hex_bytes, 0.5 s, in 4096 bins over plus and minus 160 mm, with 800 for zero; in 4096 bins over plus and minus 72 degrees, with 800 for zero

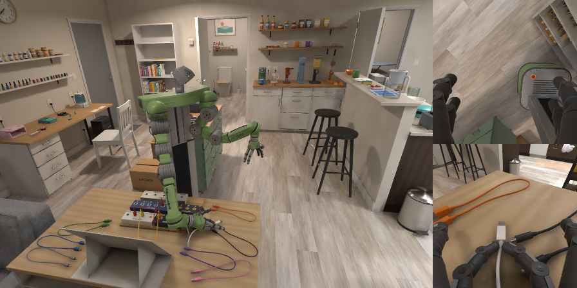R -43 967 1024, 78 47 41, 46 0 -89, 126, tips 18 -84 142, 18 82 143, -18 2 146, -18 -16 149. L 249 872 1573, 0 100 0, -79 0 -61, 126, tips 18 74 147, 18 -74 147, -18 -74 147, -18 74 147. Base. Camera 1775, -2 43 90, 100 4 0

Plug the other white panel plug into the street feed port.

80080080080080080000080080080080080080080080980B7F384E7B8800800800800800800000800800800800800800800800800800800800800800800
